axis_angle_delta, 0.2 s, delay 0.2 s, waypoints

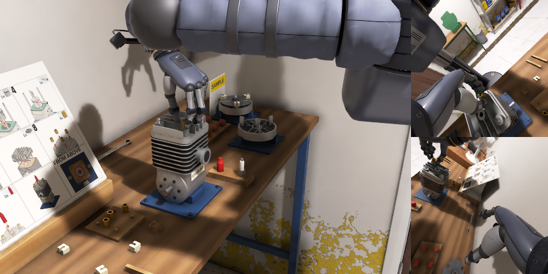R 600 -327 1092, 0 0 -100, 48 88 0, 96, tips 15 -12 123, 24 104 125, 7 106 125, -10 40 66, -21 39 59. L 446 11 1017, 0 0 -100, 90 -43 0, 19, tips 15 -30 124, 24 -64 126, 6 -63 125, -10 -40 64, -21 -38 57. Base. Camera 175 841 1380, 24 -88 -42, -97 -25 -1

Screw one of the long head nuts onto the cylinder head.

right position: 0.0 0.2 0.0; rotation: -0.91 -0.39 0.10 0.3; thumb: 0.0 0.0 0.0; index: 0.0 0.2 -0.2; middle: 0.0 0.0 0.0; ring: 0.0 0.0 -0.1; little: 0.0 0.0 0.0
left position: 0.0 0.1 0.0; rotation: 0.00 0.00 1.00 51.9; thumb: 0.0 0.0 0.0; index: 0.0 0.0 0.0; middle: 0.0 0.0 0.0; ring: 0.0 0.0 0.2; little: 0.0 -0.1 0.2
base: -0.1 0.0 0.0
